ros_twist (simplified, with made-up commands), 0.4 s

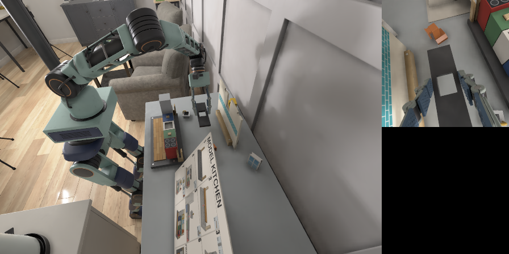R 531 31 115, 0 -57 -82, -100 0 -1, 53. Base. Camera 429 -610 698, 4 68 -73, 99 -12 -5

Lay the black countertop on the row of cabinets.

twist: {linear: {x: -0.176, y: -0.133, z: 0.078}, angular: {x: -0.01, y: 0.02, z: 0.06}}
gripper: {position: 0.044}
cmd_vel: {linear: {x: 0.000, y: 0.000}, angular: {z: 0.000}}
